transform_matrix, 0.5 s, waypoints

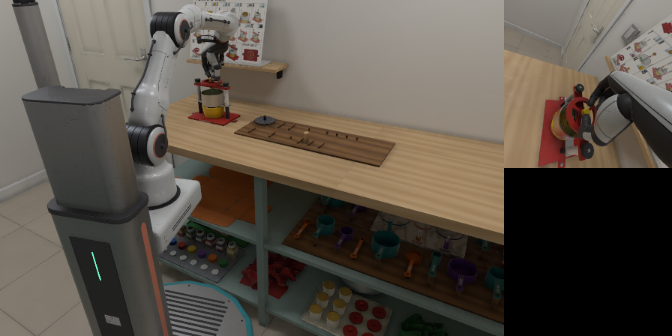R 779 67 1043, 2 2 -100, 71 70 3, 12, tips 24 43 155, 24 91 157, 9 62 105, -14 58 92, -30 55 83. Base. Camera -795 -582 1495, 84 25 -48, 27 -96 -3
matrix: -0.703 0.711 0.022 0.779 0.711 0.703 0.016 0.067 -0.004 0.027 -1.000 1.043; gripper: 0.012; thumb: 0.024 0.043 0.155; index: 0.024 0.091 0.157; middle: 0.009 0.062 0.105; ring: -0.014 0.058 0.092; little: -0.030 0.055 0.083
base: 0.000 0.000 0.000

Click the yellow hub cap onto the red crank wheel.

matrix: -0.703 0.711 0.020 0.779 0.711 0.703 0.008 0.066 -0.008 0.020 -1.000 1.056; gripper: 0.011; index: 0.024 0.090 0.157; ring: -0.014 0.057 0.094; little: -0.030 0.055 0.084
